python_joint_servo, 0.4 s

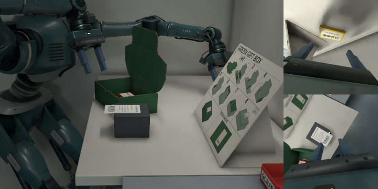R joints 142 48 -111 132 -83 87 -83, 382 -200 209, 47 -18 -87, -34 -94 1, 50. L joints 95 34 -97 50 -71 56 -23, 712 259 93, 48 -33 -81, 56 83 0, 110. Torso joints 249. Base. Camera 981 -1169 487, -39 87 -30, 91 42 2
right.servo_j([2.470, 0.845, -1.945, 2.307, -1.444, 1.522, -1.444])
right.gripper.move(0.050)
left.servo_j([1.653, 0.599, -1.691, 0.873, -1.244, 0.972, -0.398])
left.gripper.move(0.110)
torso.move(0.249)
base.move(0.000, 0.000, 0.000)

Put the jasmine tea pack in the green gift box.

left.servo_j([1.574, 0.550, -1.691, 0.817, -1.254, 0.899, -0.408])
